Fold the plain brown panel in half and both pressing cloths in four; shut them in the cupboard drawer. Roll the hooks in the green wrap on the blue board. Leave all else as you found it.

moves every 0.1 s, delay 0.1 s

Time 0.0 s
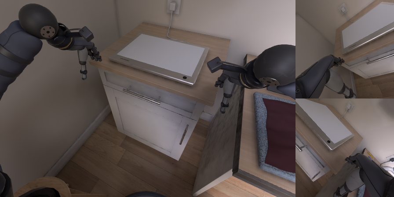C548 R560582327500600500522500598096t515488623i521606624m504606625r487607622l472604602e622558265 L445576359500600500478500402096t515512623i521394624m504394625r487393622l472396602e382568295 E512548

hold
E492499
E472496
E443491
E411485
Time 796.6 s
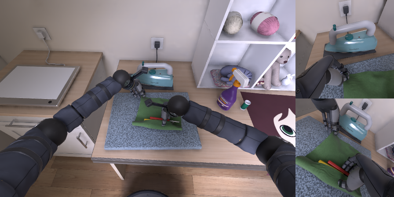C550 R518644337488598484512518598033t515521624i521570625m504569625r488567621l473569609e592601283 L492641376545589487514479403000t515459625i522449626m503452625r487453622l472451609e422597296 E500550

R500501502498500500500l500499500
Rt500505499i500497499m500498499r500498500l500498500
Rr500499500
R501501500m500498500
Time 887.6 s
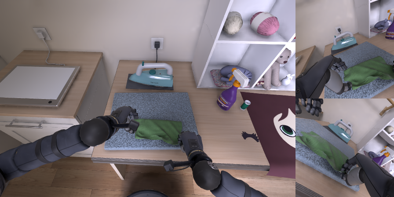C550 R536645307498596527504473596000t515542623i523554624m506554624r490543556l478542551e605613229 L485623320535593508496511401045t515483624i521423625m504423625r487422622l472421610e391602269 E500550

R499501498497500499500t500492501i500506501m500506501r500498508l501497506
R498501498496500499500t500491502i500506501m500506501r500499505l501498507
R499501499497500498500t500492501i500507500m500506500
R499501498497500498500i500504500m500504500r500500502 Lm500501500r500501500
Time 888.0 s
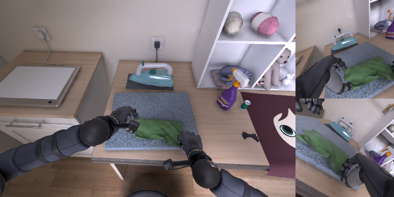C550 R535646307499597523503477597010t515534624i523560626m506560625r490541563l479539558e604613229 L485623320535593508496511401045t515483624i521423625m504423625r487422622l472421610e391602269 E500550

R499501496496501499500t500497500i500503500m500503500l500500501 L501501500499502501500
R500501495495500500500t500498500m500502500r500500502 L503502499499504502500t500499500i500501500l501501500
R500500495495500500500r500500502 L503502499499505502500
R500500494495500500500t500498500i500501500m500501500 L503503499499506502500
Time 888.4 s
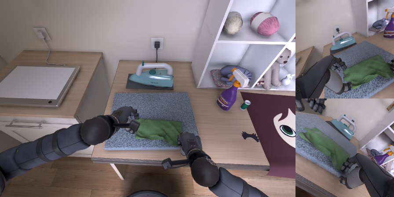C550 R535646305501599517503483598018t515530624i523564625m506564625r490541565l479539559e603614230 L485623319533594506492510401044t515483624i521424625m504424625r487423622l472421610e391601270 E500550

R500500494496500500500r500499501 L503503499499506502500
R500500494496500500500i500501500m500501500e502499504 L503503499499506502500i500501500r500501500
R500500494495500500500 L503502499499506502500m500501500
R501500495495500501500t500499500i500501500m500501500 L504503500499506502500r500501500l500501500
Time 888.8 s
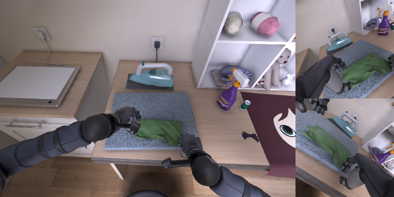C550 R535646302501599511503489599021t515529624i523565625m507565625r490540566l479539559e603614232 L486625319531595502483508402043t515482624i521425625m504424625r487424622l473422610e391600272 E500550

R505496498497498502500m500501500 L508505499499509503500t500495500i500503500m500502500
R511492501499496504500t500499500i500502500m500502500 L512506498499512504500t500498500i500501500r500501500l500502500
R514490503500495505500t500499500m500501500 L514507497498513504500t500495500i500503500m500502500
R514490503500495505500t500498500m500501500 L515507497498514505500t500501500i500501500m501500500r500502500
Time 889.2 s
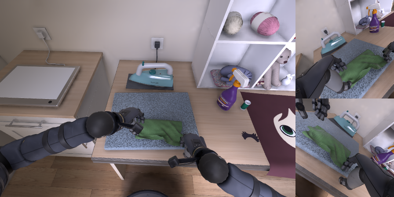C550 R538644301496600507500493600023t515528624i523566625m507566625r490540566l479539559e608611232 L490627318526596496468505405038t515480624i521427625m504426625r487425622l473423610e393599275 E500550

R513490503500495505500 L515507497499514505500t500501500i501500500m500501500
R514490504500495505500i500501500m500501500 L515508497499514505500t500501500i500499500m500501500l500501500
R516488508499494504500 L519508494499515505500
R517487511499492504500t500499500i500501500m500501500 L524508492500516505500i500501500r500501500e519498518
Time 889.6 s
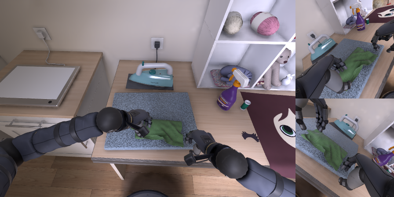C550 R544640303489599506493493599026t515526624i523567625m507567625r490540566l479539559e618600232 L496630316517598490449500414038t515480624i521427625m504427625r488426622l473424610e397598280 E500550

R518486513499491505500 L526509490501516506500t500495500i500504500m500501500e522498518
R518486513499491505500t500499500i500501500m500501500 L525508490501516506500t500499500i500501500l500501500
R518486513499492505500 L525508489501515506500t500496500i500502500m500502500
R517486513499492505500t500499500i500501500m500501500 L525509489500515505500t500501500i500499500m500501500r500501500l500501500
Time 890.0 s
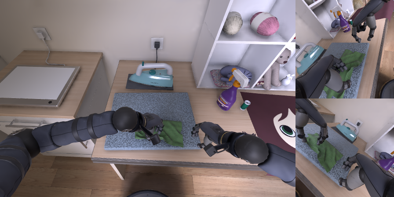C550 R551634308482598503480494598028t515525624i523568625m507568625r490540566l479539559e629583235 L507634312506599488430495428034t515477624i521429626m504428625r488427622l473425610e406598288 E500550

R517485513499491505500 L526509490500516505500
R517486513500492504500 L524508491501515505500
R511492508500496503500 L515504494501509504500
R504497503 L505501497500503501500
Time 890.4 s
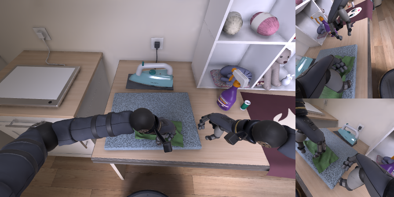C550 R558628313476597499470493595029t515525624i523569625m507569625r490540566l479539559e634566237 L517638308495599488417489445034t515478624i521428626m504429625r488428622l473426610e418598294 E500550

hold
hold
hold
hold
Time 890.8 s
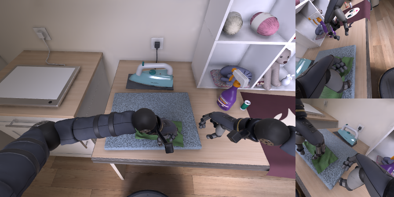C550 R558628314475597499470493595029t515525624i523569625m507569625r490540566l479539559e635564237 L517638307495599488417489446034t515478624i521428626m504429625r488428622l473426610e419598294 E500550

L501505500
R499500499 L501509500
L501511500
L501511500
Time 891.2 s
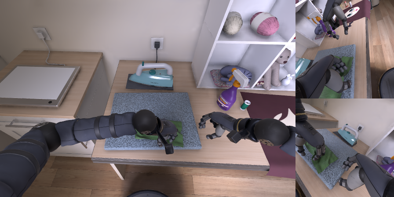C550 R558628314475597499470493595029t515525624i523569625m507569625r490540566l479539559e635564237 L517641308495599488417489446034t515478624i521428626m504429625r488428622l473426610e420599293 E500550

L502511499
L501510500
R500500500 L497506500
L493502500
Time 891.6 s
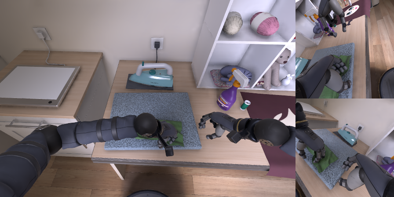C550 R558628314475597499470493595029t515525624i523569625m507569625r490540566l479539559e635565237 L518645308495599488417489446034t515478624i521428626m504429625r488428622l473426610e420600292 E500550

L492500500
L492500500
L491500500
L491500500
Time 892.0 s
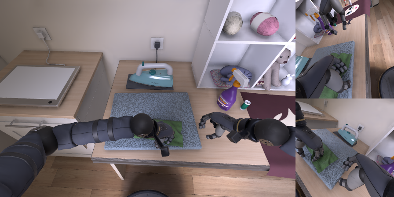C550 R558628314475597499470493595029t515525624i523569625m507569625r490540566l479539559e635565237 L515645308495599488417489446034t515478624i521428626m504429625r488428622l473426610e417600291 E500550

L492500500
L492500500
L491500501
L492500501
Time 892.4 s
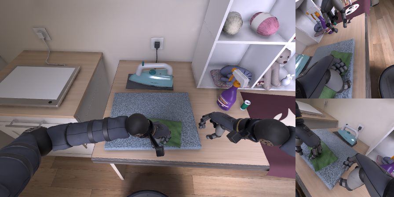C550 R558628314475597499470493595029t515525624i523569625m507569625r490540566l479539559e635565237 L511645308495599488417489446034t515478624i521428626m504429625r488428622l473426610e413600290 E500550

L492500500
L492500500e492495500
L492500500
L491500500
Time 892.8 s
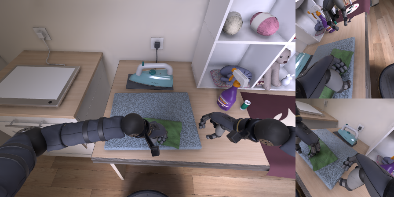C550 R558628314475597499470493595029t515525624i523569625m507569625r490540566l479539559e635565237 L507645308495599488417490446034t515478624i521428626m504429625r488428622l473426610e410598290 E500550

L491500500
L492500500
L495500500
hold
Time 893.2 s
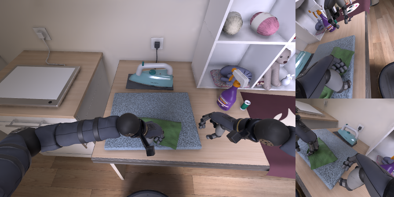C550 R558628314475597499470493595029t515525624i523569625m507569625r490540566l479539559e635565237 L504645308495599488417489446034t515478624i521428626m504429625r488428622l473426610e406597289 E500550

hold
hold
R488504498500498497500t500501500i500499500m500499500
R476509495500496493500
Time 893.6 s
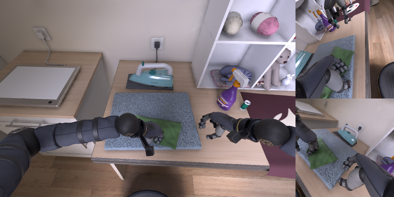C550 R558628314475597499469493595029t515525624i523569625m507569625r490540566l479539559e635565237 L504645308495599488417489446034t515478624i521428626m504429625r488428622l473426610e406597288 E500550

R471511494500495492500t501506499i500497499m500498499r500500499
R471511494500495492500t500502500i500498500m500498500r500501500
R471511494500495492500t500504500i500498500
R471511494500496492500t500500501m500498500r500500501
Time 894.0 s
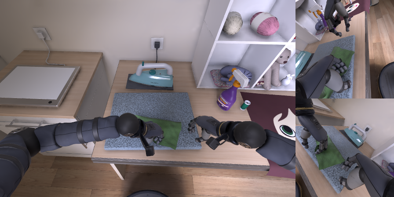C550 R546633311487599497462497592023t515528624i523567625m507567625r490540566l479539559e628583241 L504645308495599488417489446034t515478624i521428626m504429625r488428622l473426610e406597288 E500550

R471511494500496493500t500503500i500499500r500499500
R472511495500496493500t500499500m500499500
R478513495500497495500
R483514495
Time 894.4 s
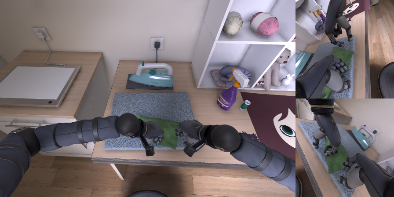C550 R534638309497600497457502590021t515529624i523565625m507565625r490540566l479539559e617598248 L504645308495599488417489446034t515478624i521428626m504429625r488428622l473426610e406597288 E500550

R485514495
R486514496
R492511497
R497506499
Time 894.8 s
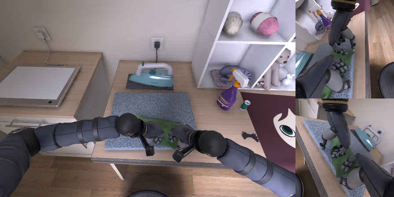C550 R528644307498600497456502590022t515528624i523565625m507565625r490540566l479539559e611606248 L504645308495599488417489446034t515478624i521428626m504429625r488428622l473426610e406597288 E500550

R500503500
R500504500
R500504500
R500504500
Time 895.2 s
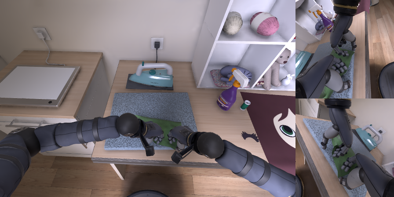C550 R528646307498600497456502590022t515528624i523565625m507565625r490540566l479539559e610606248 L504645308495599488417489446034t515478624i521428626m504429625r488428622l473426610e406597288 E500550

hold
hold
hold
L497500501500501500500
L494500502
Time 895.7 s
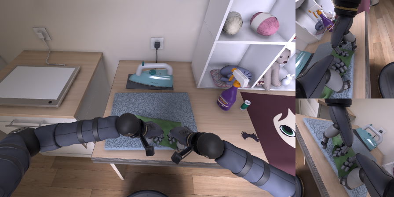C550 R528646307498600497456502590022t515528624i523565625m507565625r490540566l479539559e610606247 L504645308495599488417489446034t515478624i521428626m504429625r488428622l473426610e406597288 E500550

Rm500501501 L492499503500501500500
L492499503500502500500
Rm499501501 L492500502
L493500502500501500500
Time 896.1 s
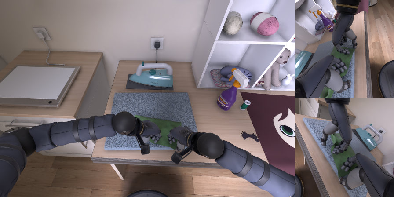C550 R528646307498600497456502590022t515528624i523565625m507565625r490540566l479539559e610606247 L501645309495599489415489448034t515478624i521428626m504429625r488428622l473426610e404596288 E500550

L493500502500501500500
L493500503500502500500
L492500503
L492500503500501500500
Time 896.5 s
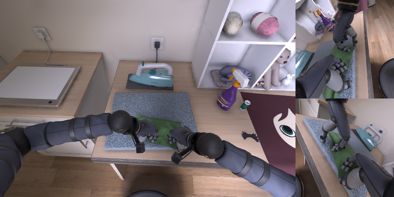C550 R528646307498600497456502590022t515528624i523565625m506565625r490540566l479539559e610606247 L498645310495599489414490450034t515478624i521428626m504429625r488428622l473426610e401594287 E500550

Rm501500501 L493500502500501500500
L493500502500502500500
L492500502
Rm500501500 L492500503500501500500
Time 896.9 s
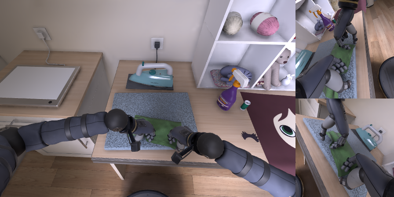C550 R528646307498600497456502590022t515528624i523565625m507565626r490540566l479539559e610606247 L494645311494599489413490452034t515478624i521428626m504429625r488428622l473426610e398593286 E500550

L493500502500502500500
L493500502
hold
hold
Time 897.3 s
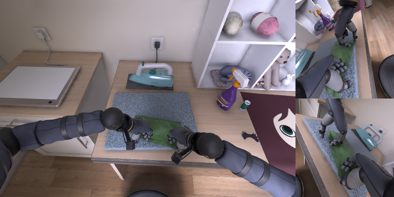C550 R528646307498600497456502590022t515528624i523565625m506565625r490540566l479539559e610606247 L491645312494599489412490453034t515478624i521428626m504429625r488428622l473426610e395591285 E500550

L500500500
Rm500501501
hold
L497500501
L493500502
L491500502
L491500502
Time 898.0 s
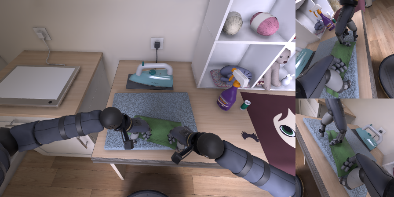C550 R528646307498600497456502590022t515528624i523565625m506565625r490540566l479539559e610606247 L489645312494599489412490453034t515478624i521428626m504429625r488428622l473426610e393590284 E500550

L491500502
L492500502
L491500502
L491500502
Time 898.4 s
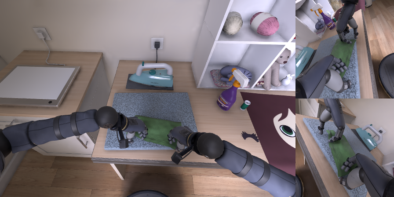C550 R528646307498600497456502590022t515528624i523565625m506565625r490540566l479539559e610606247 L486645313494599489412490453034t515478624i521428626m504429625r488428622l473426610e391589283 E500550

L491500502
L492500502
L492500502
L491500503
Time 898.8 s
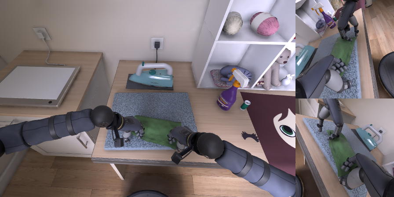C550 R528646307498600497456502590022t515528624i523565625m506565625r490540566l479539559e610606247 L482645314494599489412490453034t515478624i521428626m504429625r488428622l473426610e388588282 E500550

L491500503
L491500502
L491500502
L490500502
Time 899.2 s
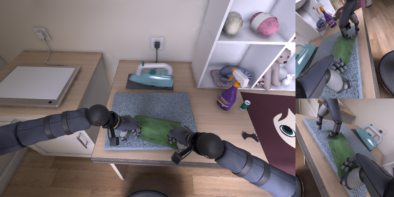C550 R528646307498600497456502590022t515528624i523565625m506565625r490540566l479539559e610606247 L478645315494599489412490453034t515478624i521428626m504429625r488428622l473426610e386586280 E500550

L490500502
L490499502
L490500502
L491500502
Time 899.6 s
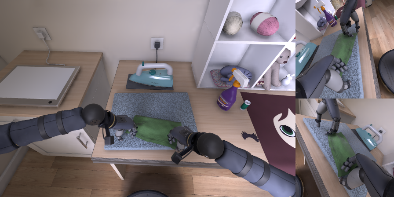C550 R528646307498600497456502590022t515528624i523565625m506565625r490540566l479539559e610606247 L474645316494599489412490453034t515478624i521428626m504429625r488428622l473426610e383584278 E500550

L491500502
L490500502
L490500502
L490499501t500503500i500498500m500497500r500497500l500498500
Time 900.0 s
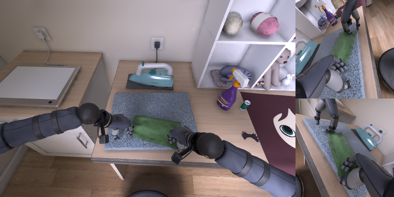C550 R528646307498600497456502590022t515528624i523565625m506565625r490540566l479539559e610606247 L470645317494599489412490453034t515478624i521428626m504429625r488428622l473426610e381583276 E500550

Rm500502500 L490493501500496500500
L490487500500493500500t500504500i500496500m500496500r500496500l500496500
L489484500500491501500t500503500i500496500m500497500r500497500
L490483500500490500500t500503500i500496500m500497500r500497500l500496500
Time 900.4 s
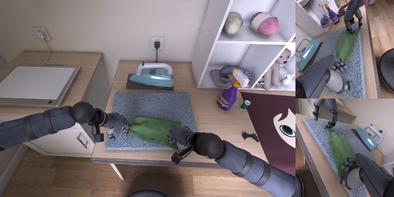C550 R528646307498600497456502590022t515528624i523565625m506566625r490540566l479539559e610606247 L466642317495599489415490449040t515481624i521426626m504426625r488425622l473423610e378580273 E500550

Rm500501501 L496486503500488497500
L504489505500487495500t500503500i500498500m500497500r500498500l500498500e497497498
L508490507500486493500m500498500
Rm500501501 L508490507500486493500t500503500i500498500m500498500r500498500l500498500
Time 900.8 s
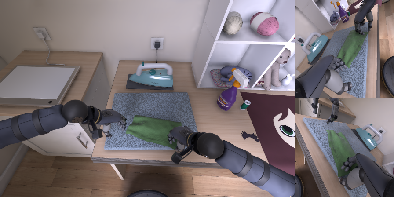C550 R528646307498600497456502590022t515528624i523565625m506566625r490540566l479539559e610606247 L464636318500599488425493435047t515484624i521422626m504422625r487422622l472419610e375578271 E500550

L508490507501485493500
L508490507501485493500t500502500i500498500m500498500r500497500l500498500
Rm500501501 L508491506500486493500r500498500
L508491506500486494500t501502500i500498500m500498500r500498500l500498500
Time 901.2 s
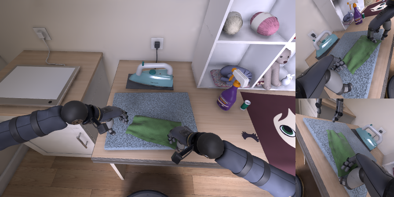C550 R528646307498600497456502590022t515528624i523565625m506565625r490540566l479539559e610606247 L468632321513599491440500420052t514487624i521420626m504420625r487420622l472417610e375579270 E500550

L508490507501485494500
L508490507501485493500t500502500i500498500m500498500r500498500l500498500
L508490506501486493500
L508491506501486493500t500502500i500498500m500498500r500498500l500498500
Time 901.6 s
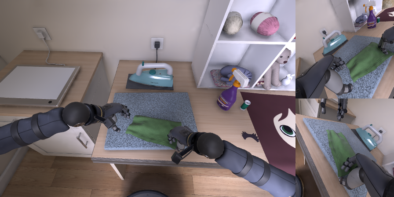C550 R528646307498600497456502590022t515528624i523565625m506565625r490540566l479539559e610606247 L472627324524597495459506409055t515488624i521418626m504418625r487418622l472415610e377583269 E500550

L508491506501485493500
L508491506500486494500
L505494504500492496500
hold
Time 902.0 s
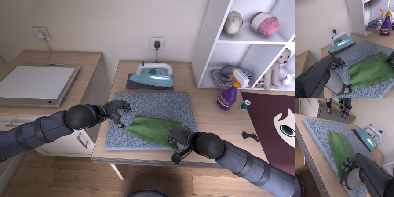C550 R528646307498600497456502590022t515528624i523565625m506565625r490540566l479539559e610606247 L475623327534594502480510402059t515490624i521416626m504416625r487416622l472413610e380588269 E500550

hold
Rm500502501
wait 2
L500501500
hold
L501501499
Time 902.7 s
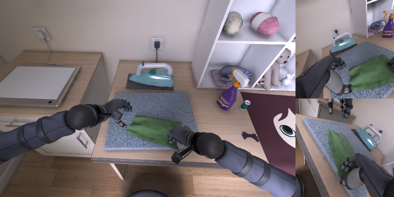C550 R528646307498600497456502590022t515528624i523565625m506565625r490540566l479539559e610606247 L476623328536593503482510402059t515490624i521416626m504416625r487416622l472413610e380589269 E500550

hold
L500500500
hold
R501499500
R503495500
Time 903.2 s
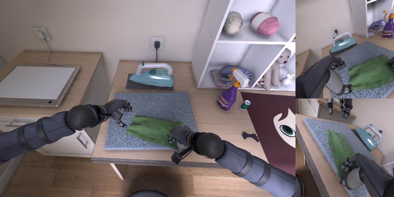C550 R528646307498600497456502590022t515528624i523565625m506565625r490540566l479539559e610606247 L476623327536593503482510402059t515490624i521416626m504416625r487416622l472413610e380589269 E500550

R504492500
R504490500m500499499
R509489501502498502500t500499500i500501500m500500499 L504501501500500502500t500503500i500497500m500497500r500497500l500498499
R518489503506493505500 L512503503500500504500
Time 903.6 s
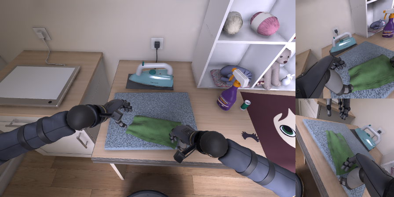C550 R530643307498600497456501590022t515528624i523565625m506566626r490540566l479539559e612605248 L476623327535594503482510402059t515490624i521416626m504416625r487416622l472413610e380589269 E500550

R525489503508490507500t500498500i500502500m500502500 L519505505500500506500t500505500i500495500m500495500r500495500l500496499
R527489503509489508500t500498500 L520505505500500507500
R526489504509489508500t500497500i500503500m500502500 L519505505499500507500t500505500i500495500m500495500r500495500l500496499e523507521
R526488504509489508500 L518505505499500506500e524505521
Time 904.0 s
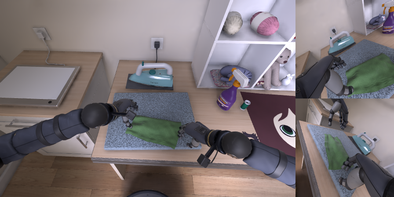C550 R539638309488599508444486582026t515526624i523567625m506568625r490540566l479539559e624590241 L483625329527596503481508402069t515495624i521411626m504411625r487410622l472409608e388593276 E500550

R522490506508488508500t500498500i500502500m500502500 L519507504500500506500t500503500m500497500r500497500l500498499e524507518
R515494509508487508500 L521508503501500505500
R510497510506491507500 L517507501501500503500
R505499507e501496500 L508504500
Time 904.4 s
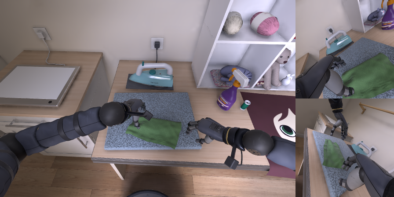C550 R547634312475595516433471568031t515524624i523570625m506570625r490540566l479539559e633570239 L491628331519598503481507402076t515499624i521408626m504408625r487407622l472406607e398596284 E500550

R500499502501499501500e498508494 Ll501500500
Re497514490 L499499499500500500500
Re497514489
Re496516488
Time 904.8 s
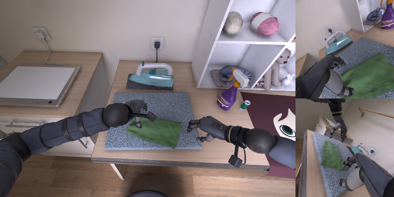C550 R548634313472595517433468567031t515524624i523570625m506570625r490540566l479539559e633571238 L492629331519598503481507402076t515499624i521408626m504407625r487407622l473406607e401597284 E500550

Re494518488 L501500501
Re492522485
Re490525484
Re487527483
